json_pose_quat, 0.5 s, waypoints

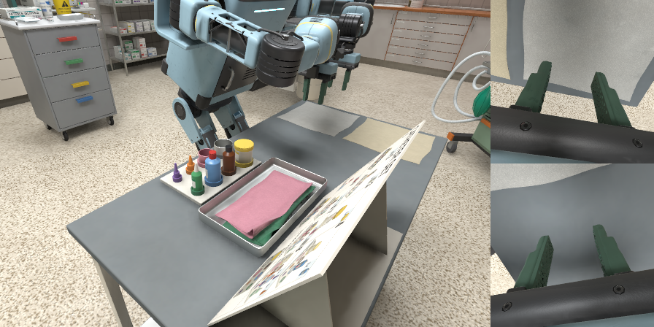R 348 20 137, 1 -2 -100, 100 -1 1, 46. L 350 215 137, 0 0 -100, -100 1 0, 46. Base. Camera 743 -862 472, -51 67 -54, 78 62 3
{"right": {"position": [0.348, 0.020, 0.137], "rotation": [0.010, 0.709, 0.705, -0.004], "gripper": 0.046}, "left": {"position": [0.350, 0.215, 0.137], "rotation": [0.001, -0.704, 0.710, 0.002], "gripper": 0.046}, "base": [0.000, 0.000, 0.000]}

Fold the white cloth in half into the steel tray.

{"left": {"position": [0.350, 0.215, 0.138], "rotation": [0.000, -0.704, 0.710, 0.003]}, "base": [0.000, 0.023, 0.000]}
